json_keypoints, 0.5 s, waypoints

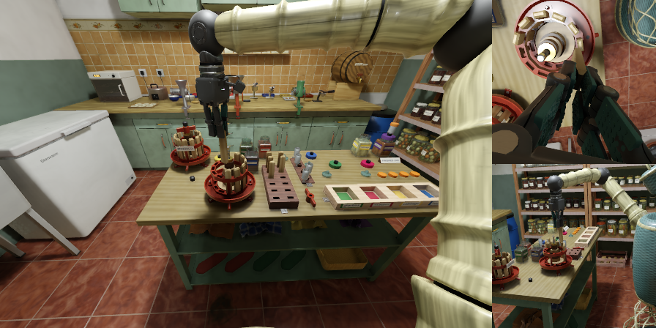R 624 -4 300, 0 -1 -100, -84 54 0, 9. Base. Head -9 33. Camera 138 -14 488, 83 -13 -54, -16 -99 0
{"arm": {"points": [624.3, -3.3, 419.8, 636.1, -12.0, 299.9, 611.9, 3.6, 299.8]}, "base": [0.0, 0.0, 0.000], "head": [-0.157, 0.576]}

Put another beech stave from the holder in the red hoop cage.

{"arm": {"points": [625.7, 16.4, 376.7, 633.5, 10.5, 256.7, 617.5, 22.5, 256.7]}, "base": [0.0, 0.0, -0.001], "head": [-0.153, 0.576]}
